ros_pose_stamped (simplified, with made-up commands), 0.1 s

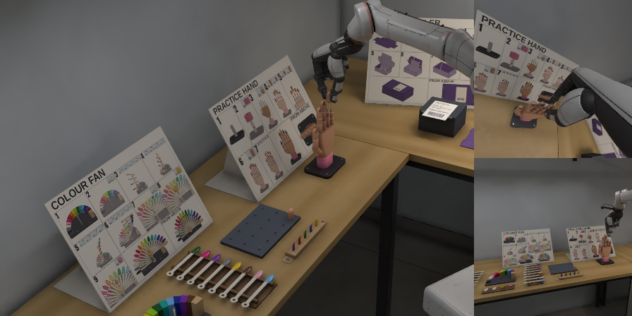R 716 86 244, -2 0 -100, 99 12 -2, 2, tips 21 50 177, 23 82 179, 9 64 89, -14 60 80, -31 60 72. Base. Camera -857 1221 1200, 76 -40 -51, -49 -87 -6
pose: {position: {x: 0.7165, y: 0.0863, z: 0.2444}, orientation: {x: -0.665, y: -0.747, z: 0.005, w: 0.009}}
gripper: {position: 0.0022}
thumb: {thumb_x: 0.0212, thumb_y: 0.0497, thumb_z: 0.1770}
index: {index_x: 0.0232, index_y: 0.0824, index_z: 0.1787}
middle: {middle_x: 0.0094, middle_y: 0.0641, middle_z: 0.0887}
ring: {ring_x: -0.0141, ring_y: 0.0603, ring_z: 0.0796}
little: {little_x: -0.0311, little_y: 0.0596, little_z: 0.0724}
base: {forward: 0.0000, left: 0.0000, turn_left: 0.000}

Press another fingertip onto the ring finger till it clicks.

pose: {position: {x: 0.7269, y: 0.0876, z: 0.2263}, orientation: {x: -0.673, y: -0.740, z: 0.001, w: 0.002}}
gripper: {position: 0.0000}
thumb: {thumb_x: 0.0231, thumb_y: 0.0659, thumb_z: 0.1714}
index: {index_x: 0.0257, index_y: 0.0662, index_z: 0.1735}
middle: {middle_x: 0.0094, middle_y: 0.0640, middle_z: 0.0886}
ring: {ring_x: -0.0143, ring_y: 0.0606, ring_z: 0.0792}
little: {little_x: -0.0302, little_y: 0.0589, little_z: 0.0732}
